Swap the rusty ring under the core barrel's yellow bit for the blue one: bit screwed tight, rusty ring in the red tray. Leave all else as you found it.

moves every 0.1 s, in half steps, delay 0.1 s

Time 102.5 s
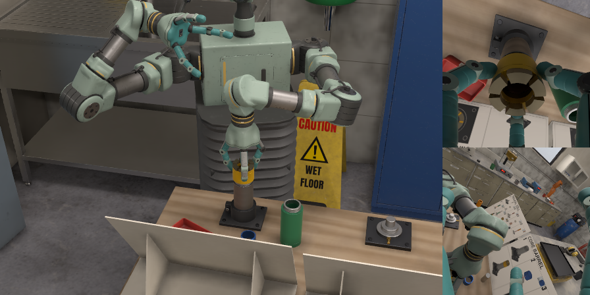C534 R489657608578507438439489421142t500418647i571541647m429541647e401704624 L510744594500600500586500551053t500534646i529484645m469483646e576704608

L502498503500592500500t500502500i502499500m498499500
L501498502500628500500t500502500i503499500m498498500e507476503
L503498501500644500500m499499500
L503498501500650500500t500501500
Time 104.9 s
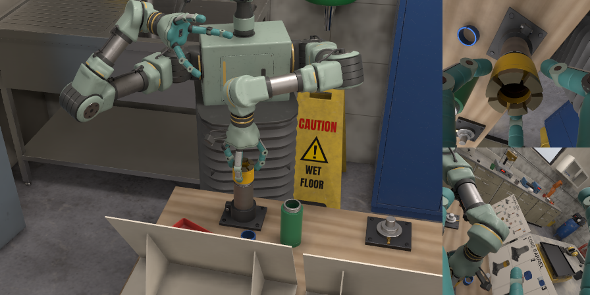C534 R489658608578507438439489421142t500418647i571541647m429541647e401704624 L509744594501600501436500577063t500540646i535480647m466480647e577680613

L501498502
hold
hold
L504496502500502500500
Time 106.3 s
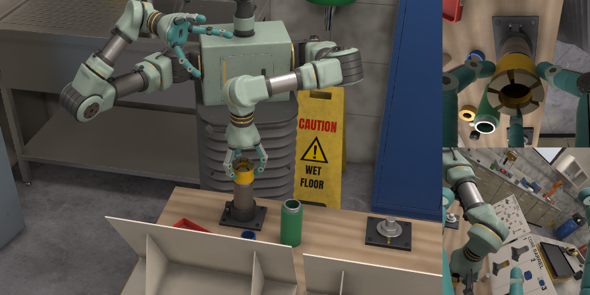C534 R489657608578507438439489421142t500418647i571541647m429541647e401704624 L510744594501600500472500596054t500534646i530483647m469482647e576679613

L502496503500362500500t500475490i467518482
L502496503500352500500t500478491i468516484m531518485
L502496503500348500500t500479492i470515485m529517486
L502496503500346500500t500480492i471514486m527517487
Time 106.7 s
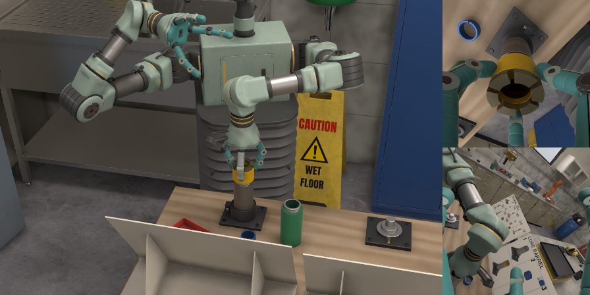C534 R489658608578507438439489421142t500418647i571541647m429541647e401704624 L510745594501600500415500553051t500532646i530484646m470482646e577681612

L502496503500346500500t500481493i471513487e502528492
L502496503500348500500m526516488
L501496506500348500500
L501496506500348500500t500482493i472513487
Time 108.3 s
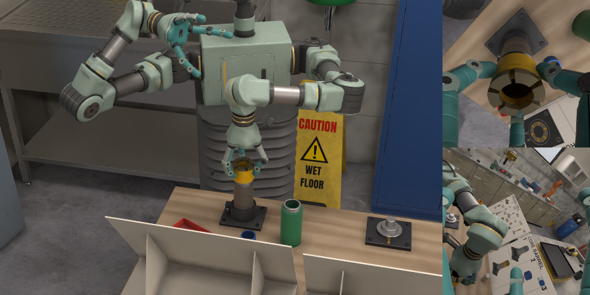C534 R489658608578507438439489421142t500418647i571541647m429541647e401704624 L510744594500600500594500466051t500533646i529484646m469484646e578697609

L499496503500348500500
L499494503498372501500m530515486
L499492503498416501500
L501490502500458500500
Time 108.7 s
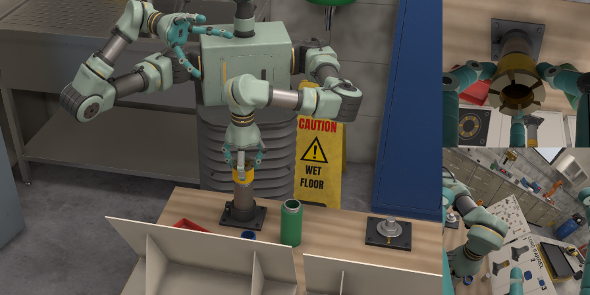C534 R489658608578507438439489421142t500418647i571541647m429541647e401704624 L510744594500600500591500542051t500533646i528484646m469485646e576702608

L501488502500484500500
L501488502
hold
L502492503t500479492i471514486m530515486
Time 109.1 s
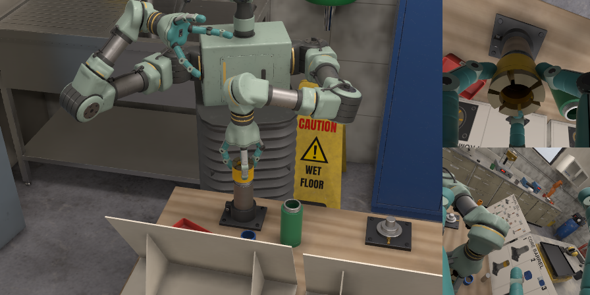C534 R489658608578507438439489421142t500418647i571541647m429541647e401704624 L509743594501600500585500552051t500533646i528483646m469484646e576702608

hold
Lt500480492i472514487m530514487
hold
Rt500504500i497498500m503498500 L502494503
Rt500512500i490494500m510494500 L501484502
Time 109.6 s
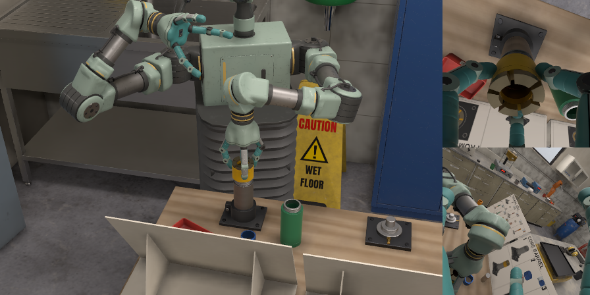C534 R489658608578507438439489421142t500418647i571541647m429541647e401704624 L510743594501600500585500552051t500533645i529483646m469484646e576702608

Ri490494500m510494500 L502470503
Rt500509499i491495499m509495499 L505450501
Rt500506500i491495500m509495500 L512434497498502501500
R505506501505500504500t500505500i490495500m510495500 L537432487490506503500
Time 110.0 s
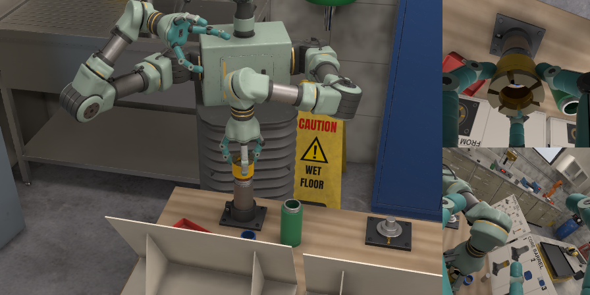C534 R489658608578507438439489421119t500432647i558533647m442533647e401704624 L510739594500600500585500552051t500533645i529483646m469483646e576700608

R509518499511502507500t500506500i490494500m510494500 L563438476483512506500
R517542494522504517500t500507500i490494500m510494500 L592450463465524512500
R526566489532508525500t500508500i490494500m510494500 L613460455448536515500e639514525
R535590484541514533500t500508500i490494500m510494500 L624468450434546514500e661530538
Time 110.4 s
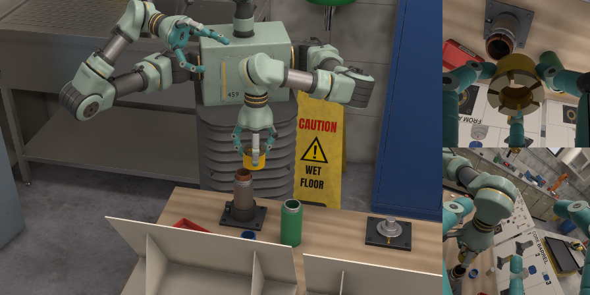C534 R490662607577515438439492421095t500440647i546527647m454527647e401703624 L519730589496599488589509545051t500533645i529483646m469483646e584693610

R538606482548518541500t500508500i490494500m510494500 L627476451427548511500
R540614481552522543500t500508500i490494500m510494500 L624480450424546506500
R539616479553524545500t500509500i495497500m504497500 L621484452425542503500m531514486
R538616477552526543500t500511500i496498500m504498500 L608484458432536499500
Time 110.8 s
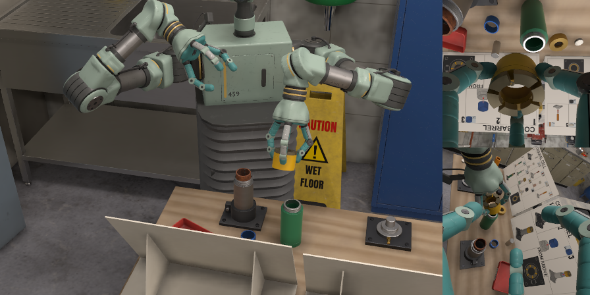C534 R496680604565547440433498426070t500450647i534520647m466520647e405695622 L539726579482587454596527513051t500533645i529483646m469483646e610699617

R538616477555526544500t500512500e575466457 L593488465441530499500
R538614477557524540500t500503499i493496498m507496498e580482454 L567488476456522496500
R535612476561522538500t500511497i482490494m518490494e580496454 L546492484470514497500
R534612475562522537500t500504499i496498499m504498499e582506455 L524492493482506497500
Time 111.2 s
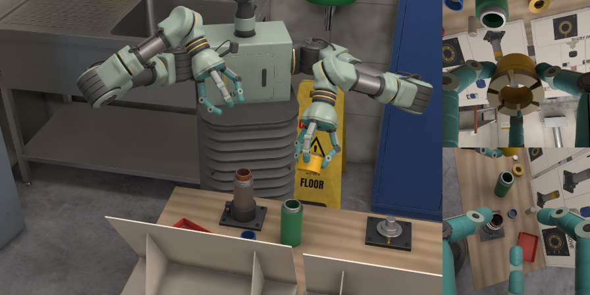C534 R501699600543576452423503436054t500461646i529517646m471517646e416689616 L553724572473569433596526489051t500532645i529483646m470483646e629709629

R534610475562524537500t500513498i491495497m509495497
R533608478561524538500t500498502i510505503m490505503
R533604478557524536500
R530594480547522535500 L499496503
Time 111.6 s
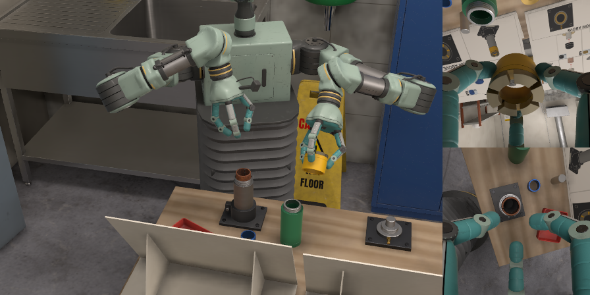C534 R506718596520595478415506448043t500468646i525514645m475514645e429690609 L555724571473566430596525486051t500532645i529483646m470483646e633712632

R525578483538518531500
R517558490526514524500t500499500m499501500
R510538494517510516500
R505520497508506509500
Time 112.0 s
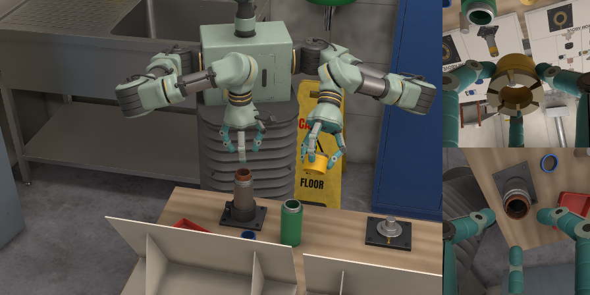C534 R510731594503600498409502458055t500464647i531517647m469518646e441691605 L555724571473566430596525486051t500532645i529483646m470483646e633712632

L498496504500502500500
hold
hold
hold
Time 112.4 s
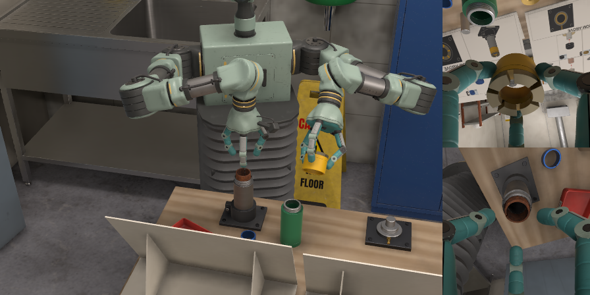C534 R510733593500600500408500460055t500464647i531517647m469518646e444692604 L555724571472566430596525485051t500532645i529483646m470483646e633712632

hold
hold
R498496504 L497494502
R497494507 L494494501
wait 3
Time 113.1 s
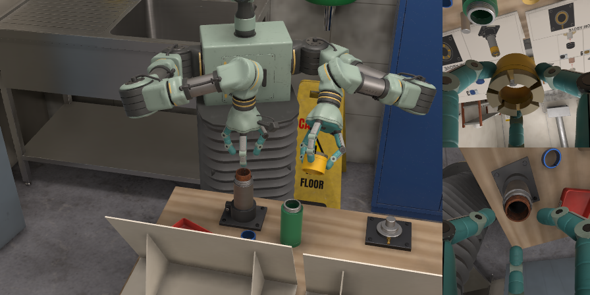C534 R510732594500600500409500460055t500464647i531517647m469518646e443692604 L554724571472566430596525485051t500532645i529483646m470483646e632712631

hold
R496508500
R495520499
R493540500
R493556500e493552492
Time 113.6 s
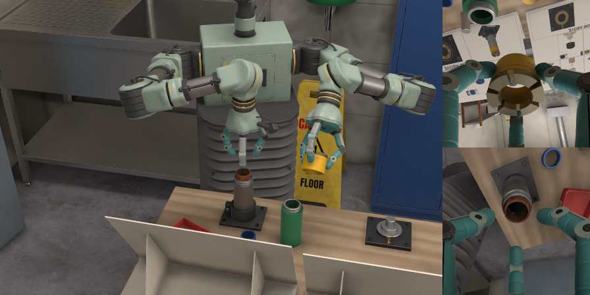C534 R510734593500600500409500460055t500464647i531517647m469518646e443692604 L554724571472566430596525485051t500532645i529483646m470483646e632712631

R494562501 Lt500481493i471513486m529515486
R496558500
R497544502
R499530503
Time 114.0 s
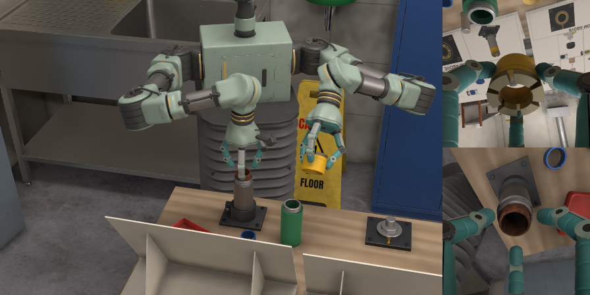C534 R509744593500600500408500460055t500464647i531517647m469518646e442700603 L554724571472566430596525485051t500532645i529483646m470483646e632712631

hold
hold
hold
hold
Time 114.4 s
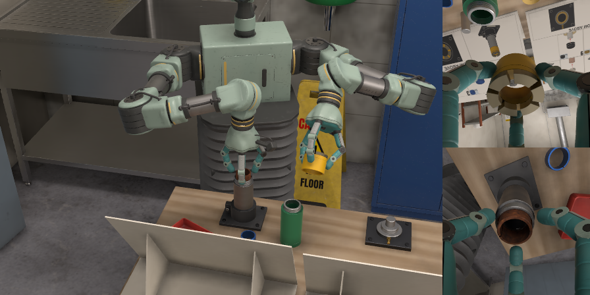C534 R509747593500600500408500460055t500464647i531517647m469518646e442703603 L554724571472566430596525485051t500532645i529483646m470483646e632712631

Rt500505500i496498500m503498500
Ri491495500m509495500
Rt500505500i496498500m506497500
Rt500505500i495498500m504498500
Rt500505500i497499500m503498500
Rt500507498i490495497m509495497
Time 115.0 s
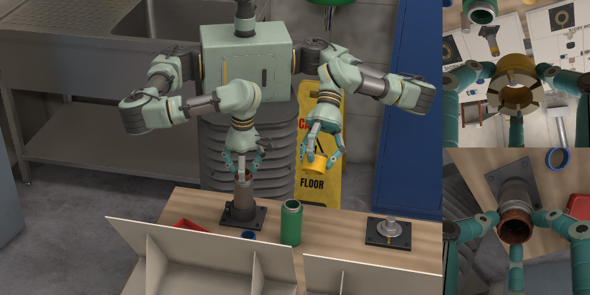C534 R509747593500600500409500460042t500470647i525514647m475514646e442703603 L554724571472566430596525485051t500532645i529483646m470483646e632712631

R497498502t500515493i480488490m520488490
Rt500515493
R497496502t500513494i483490491m518490491 Li470512486m530515486
R498484504t500516494i481489490m520488490
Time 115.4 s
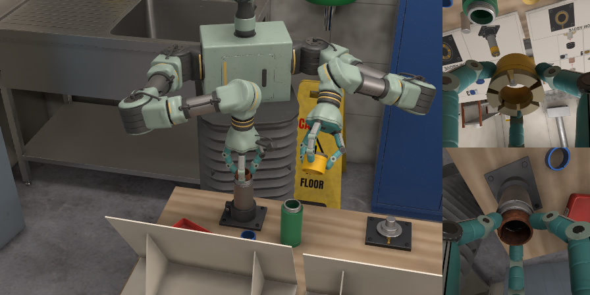C534 R509747593500600500409500460035t500473646i521512646m478513646e441703603 L554724571472566430596525485051t500532645i529483646m470483646e632712631

R497470502t500518493i478487488m523487488
R495458499499500498500t500519492i477487487m524486487
R488456496496500498500m523486487
R472472489486504492500t500518492i478488488m522487488
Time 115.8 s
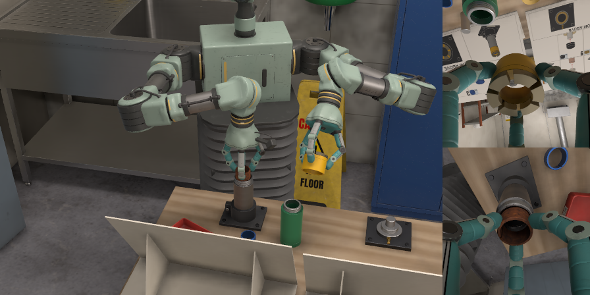C534 R509744593500600500409500460034t500473646i521512646m479512646e441701603 L554724571472566430596525485051t500532645i529483646m469483646e632712631

R455490480474510483500
R436516468461526470500
R422536461453544458500e372598543
R413550457453560449500e364626561
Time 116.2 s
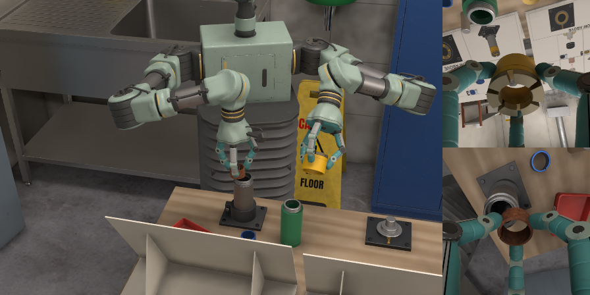C534 R504741590507599488407502464034t500474646i521512646m478512646e433701606 L554724571472566430596525485051t500532645i529483646m469483646e632712631

R408558453462568448500e370634574
R409560450494572466500e418596557
R414560447532572490500
R419560444557572510500
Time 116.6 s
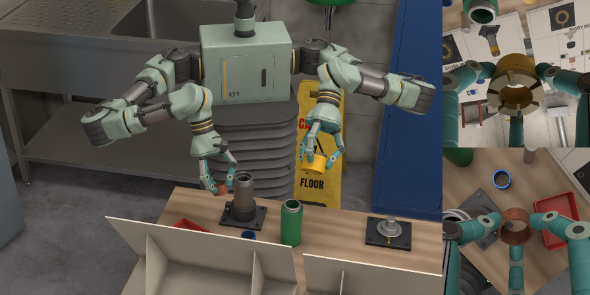C534 R490750581523590463403523495034t500474646i521512646m478513646e412720616 L554724571472566430596525485051t500532645i529483646m469483646e632712631

R426558444568570520500
R433552452560566522500
R441544461546558519500
R453532472527544514500
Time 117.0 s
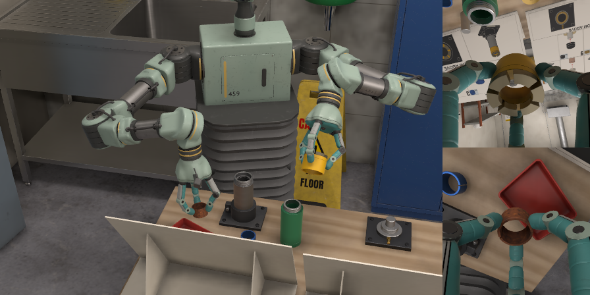C534 R478761573507599489408511539034t500474646i521512646m478513646e415720614 L554724571472566430596525485051t500532645i529483646m469483646e632712631

R465522481514532508500
R480512491
R491504496m522486487
R497500499498504501500
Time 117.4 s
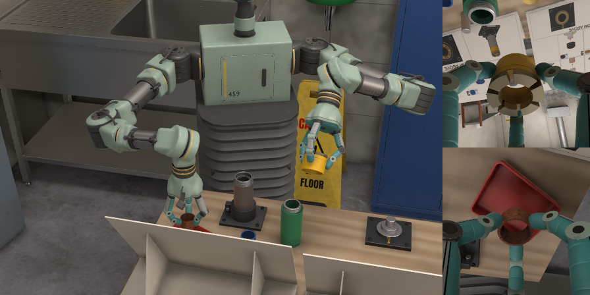C534 R471765569500600501418500558034t500474646i521512646m478513646e417719613 L554724571472566430596525485051t500532645i529483646m469483646e632712631

hold
R499496503
Lm531514486
hold
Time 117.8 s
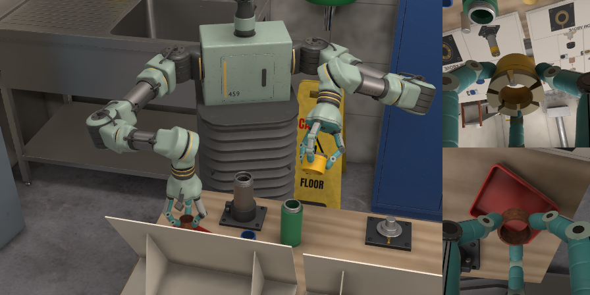C534 R471766568500600500419500559034t500474646i521512646m478512646e417719613 L554724571472566430596525485051t500532645i529483646m469483646e632712631

R501502502
R502510503
R504526502
R505544504
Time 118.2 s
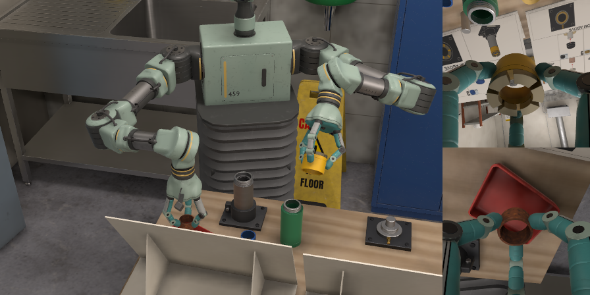C534 R471766568500600500419500559034t500474646i521512646m478512646e417720613 L554724571472566430596525485051t500532645i529483646m470483646e632712631

R505554504
R502556503
R502546503
R499534503e505534504
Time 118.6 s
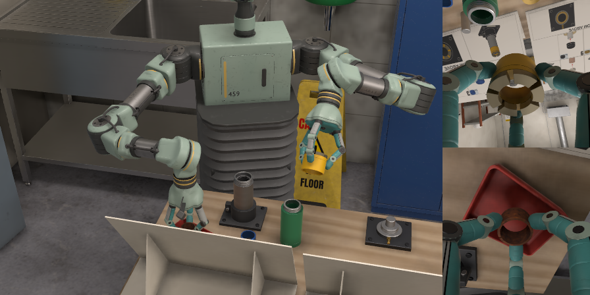C534 R471774569500600500419500559034t500474646i521512646m478512646e417725613 L554724571472566430596525485051t500532645i529483646m470483646e632712631

R499520503e505524501
hold
hold
Ri479487488m522485487
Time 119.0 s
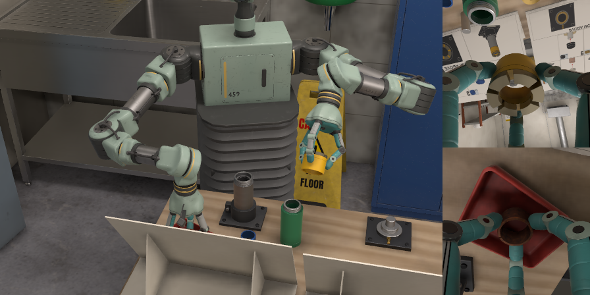C534 R471779569500600500419500559034t500474646i521512646m478512646e418729614 L554724571472566430596525485051t500532645i529483646m470483646e632712631

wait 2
Rt500509497i489493495m512492495
Rt500501500i500500501m501500500
Rt500499500i501501500m499501500
Rt500498500i502501500m498501500
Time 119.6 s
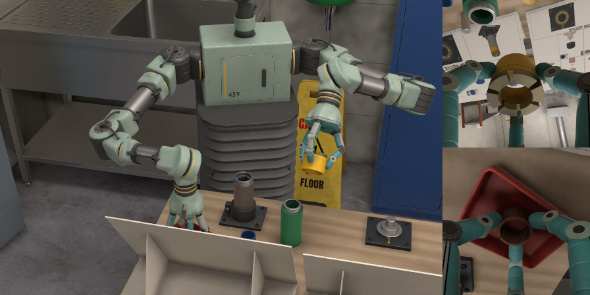C534 R471779569500600500419500559037t500472646i522513646m477513646e418729614 L554724571472566430596525485051t500532645i529483646m470483646e632712631

Rt500497499i502502499m497501499
Ri502501500
Rt500499500i503502500m497502500
Rt500499501i503502501
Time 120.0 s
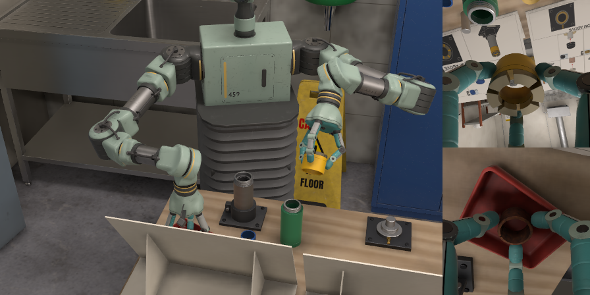C534 R471779569500600500419500559043t500469646i525514646m474514645e418729614 L554724571472566430596525485051t500532645i529483646m470483646e632712631

R501490502t500499501m498502501
R501478502t500498501i502501501
R503458501495500496500t500499500i502501500
R509436499488502491500
R519424493472508482500
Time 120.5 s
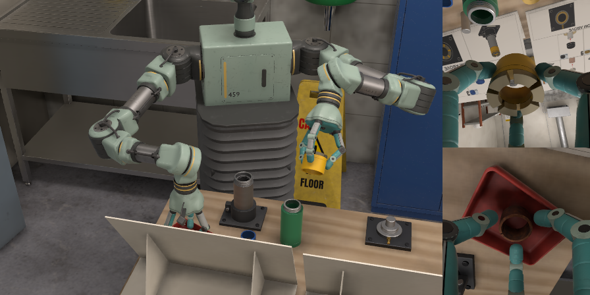C534 R472777568500600499419500559048t500467647i528516647m472516646e418727614 L554724571472566430596525485051t500532645i529483646m470483646e632712631

R534418486456516470500
R546424479446524460500m499500500
R554430474441532454500e474546527
R567438471451536455500e500544512
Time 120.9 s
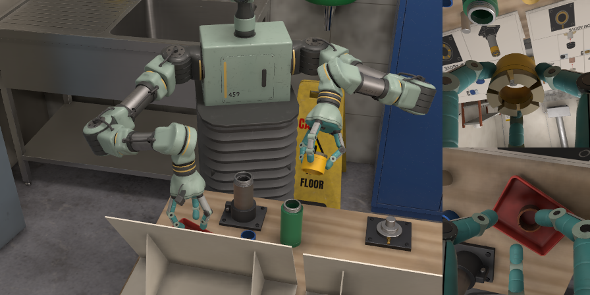C534 R476765566512597480425522562049t500467646i528517646m472516646e413728616 L554724571472566430596525485051t500532645i529483646m470483646e632712631

R578444471470540462500e531518486
R594458478500540477500e564470454
R599478486533540496500e606432428
R599500501555540513500e634412421
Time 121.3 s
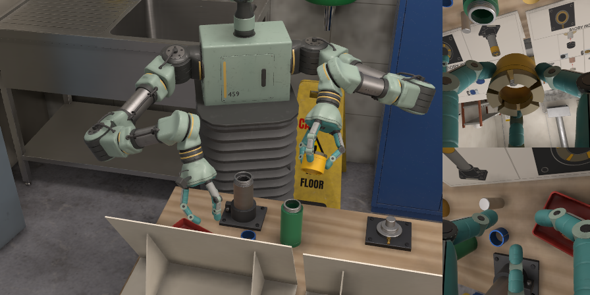C534 R488756560525587457446549569049t500467646i528517646m471516646e416731616 L554724571472566430596525485051t500532645i529483646m470483646e632712631

R594516516567540525500e659424427
R584526526563540527500
R573532531553536526500
R556532531537530519500e603480477
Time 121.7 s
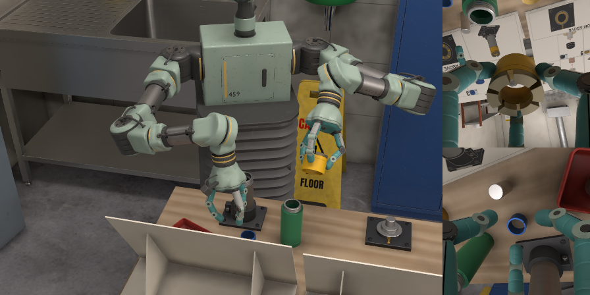C534 R503758562510598484461519590049t500467646i528517646m471516646e438719604 L554724571472566430596525485051t500532645i529483646m470483646e632712631

R542526526521524511500e567490487
R523518519509516504500e532496495
R512508512e515500498
hold
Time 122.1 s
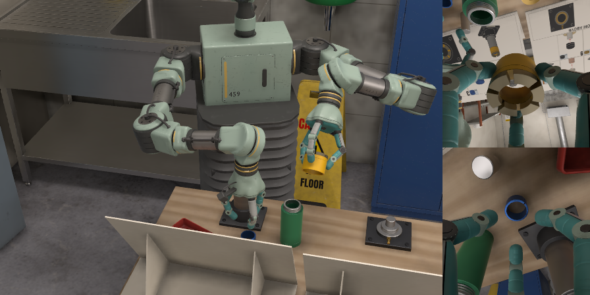C534 R511763566500600499474501597049t500467646i528517646m471516646e450716601 L554724571472566430596525485051t500532645i529483646m470483646e632712631

hold
hold
Lt500482494i471513486m531513485
R498500501t500497500i503501500m497502500
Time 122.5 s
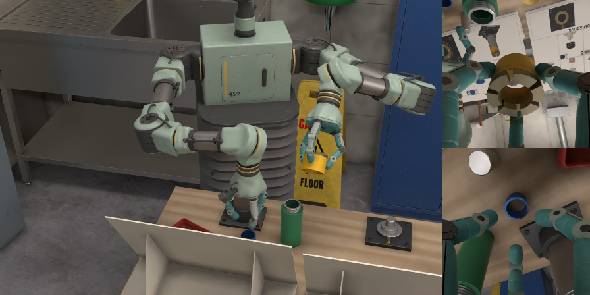C534 R512764567500600500476500597049t500467646i528517646m471516646e451716601 L554724571472566430596525485051t500532645i529483646m470483646e632712631

R497508502
R497522502i502501500
R497546502t500499500
R498564504501500502500
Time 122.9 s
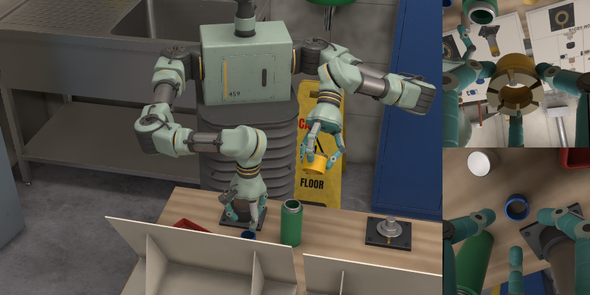C534 R512766566501600500476500597055t500465646i531517647m469518647e451717601 L554724571472566430596525485051t500533646i530484646m470482646e632712631

R498572504
R499566503
R498550501
R498534504 Li470512487m529514486
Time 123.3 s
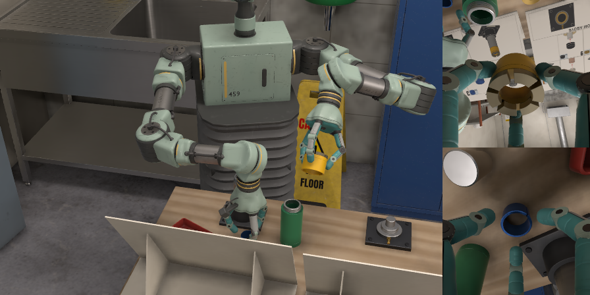C534 R512777567500600500476500597056t500464646i531518647m468518647e451724602 L554724571472566430596525485051t500533646i530484646m470482646e632712631

R498516504
hold
R498500501
R498498501
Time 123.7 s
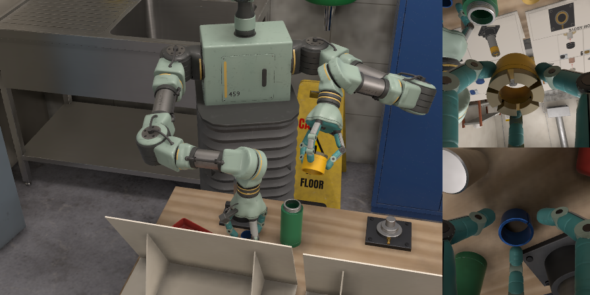C534 R511781567500600500476500597056t500464646i531518647m468518647e451727602 L554724571472566430596525485051t500533646i530483646m470482646e632712631

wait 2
Rt500508500i493496500m507496500
Rt500503499i496498499m504498499
Rt500512496i484491494m516491494 Li470511487
Rt500504500i496498500m504498500
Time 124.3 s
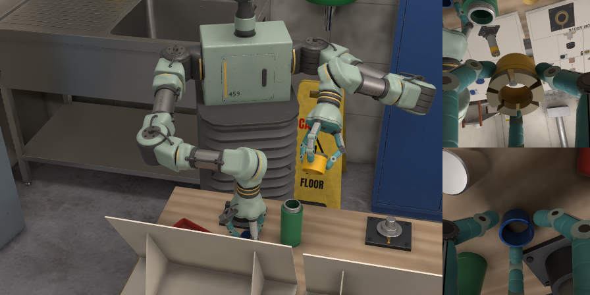C534 R512781567500600500476500597045t500469646i526515646m473515646e451727602 L554724571472566430596525485051t500533646i530483646m470482646e632712631

Ri502501502m497502502
Rt500504499i492496498m508496498
Rt500515493i478488489m522488489
Rt500524487i468482479m532481479
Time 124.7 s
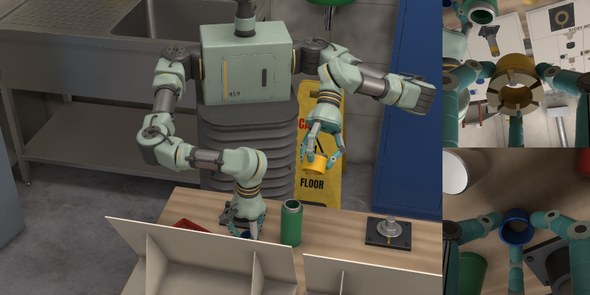C534 R512781566500600500476500597036t500474645i523513646m477513646e451727602 L554724571472566430596525485051t500532646i530483646m470482646e632712631

R499490503m531483480 Lt500483494i470511487m528514487
R499478503t500522489m530483481
R498454504498500497500
R496426505496500493500
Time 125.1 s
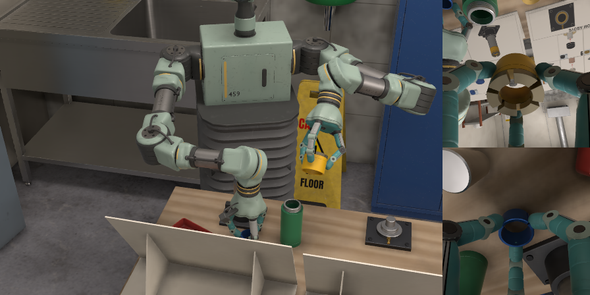C534 R512779567500600500476500597034t500475644i522512645m478512645e451726602 L554724571472566430596525485051t500533645i529483646m470483646e632712631

R496406509488500479500e460480503
R493400516479500461500 L498494504
R490404522470500446500
R488408526464500437500
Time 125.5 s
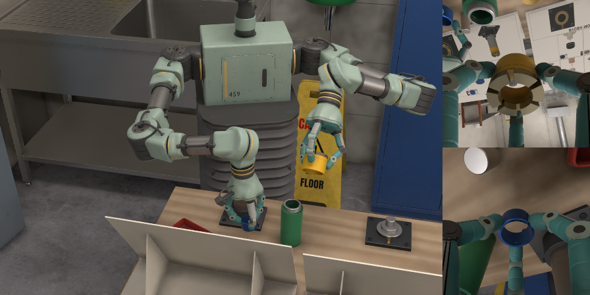C534 R512766568512599493476510597034t500475644i522512645m477512645e445723602 L555724571472566430596525485051t500533645i529483646m470483646e632712631

R487408529462502434500
R489410532464500433500
R490406534474500453500
R494402536493500488500
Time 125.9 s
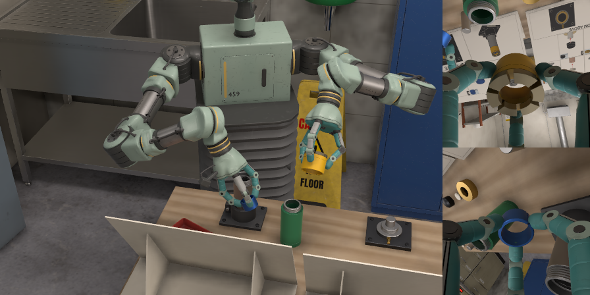C534 R511751571546585474485536592034t500475644i522512645m478512645e429732609 L554724571472566430596525485051t500533645i529483646m470483646e632712631

R499402540515500524500
R501410548528500551500
R503430559535500561500
R500458570537500564500
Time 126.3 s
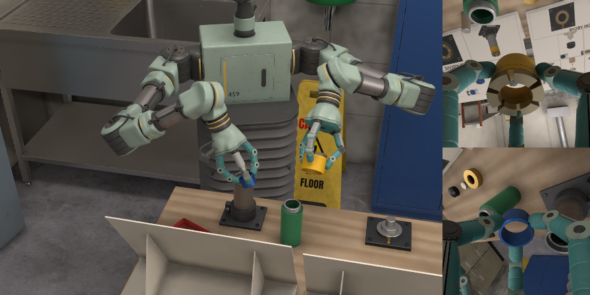C534 R511737578536591479481529594034t500475644i522512645m477512645e429721607 L554724571472566430596525485051t500533645i529483646m470483646e632712631

R498486574534500559500
R497510568527500549500
R495522554519500535500
R496526540
